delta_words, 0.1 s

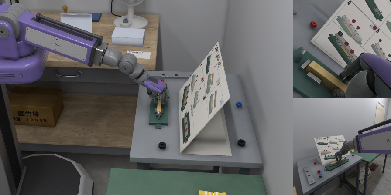R 65 968 1384, 11 99 -2, 99 -11 -9, 14, tips 15 33 121, 24 62 123, 6 63 122, -8 28 66, -17 31 57. Base. Camera 1844, 1 57 82, 100 -1 0

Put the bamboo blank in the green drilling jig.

R up 2 open 1t500500500i500501500m500501500r500500499l501500500
